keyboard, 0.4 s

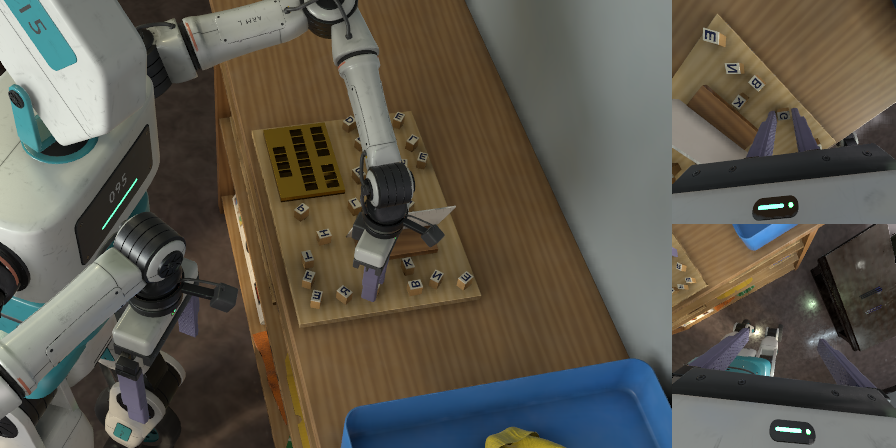R -142 1197 705, 0 100 0, -37 0 -93, 128. L 160 1464 1038, 0 100 0, -37 0 -93, 29. Base. Camera 1507, 5 78 62, 100 -7 0

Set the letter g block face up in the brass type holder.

L> f2 x29
